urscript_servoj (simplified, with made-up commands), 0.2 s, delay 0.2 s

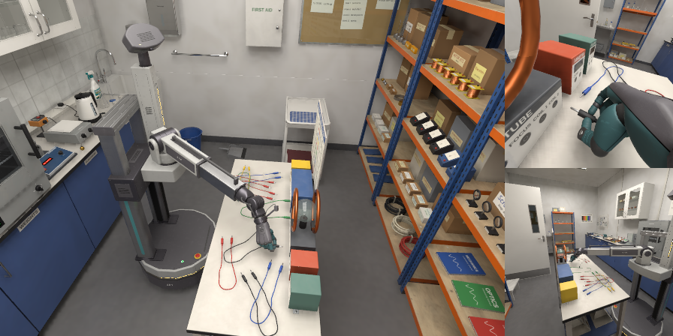R joints 39 85 238 -23 -45 74, 708 -564 29, 47 -3 -88, -5 -100 0, 0, tips 20 36 104, 19 58 103, 7 32 71, -8 29 64, -17 30 57. Torso joints 611. Base. Camera 644 -1469 1152, -4 81 -59, 100 6 1
servoj([0.6751, 1.4846, 0.238, -0.3995, -0.7785, 1.2985])
rq_move(255)
set_thumb([0.020, 0.036, 0.104])
set_index([0.019, 0.058, 0.103])
set_middle([0.007, 0.032, 0.071])
set_ring([-0.008, 0.029, 0.064])
set_little([-0.017, 0.030, 0.057])
set_torso([0.611])
set_base([0.000, 0.000, 0.0000])

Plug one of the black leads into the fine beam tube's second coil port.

servoj([0.6556, 1.4999, 0.267, -0.3920, -0.8458, 1.2080])
rq_move(254)
set_thumb([0.020, 0.039, 0.102])
set_index([0.020, 0.054, 0.101])
set_ring([-0.008, 0.029, 0.063])
set_little([-0.016, 0.031, 0.057])
set_base([0.000, 0.000, -0.0001])
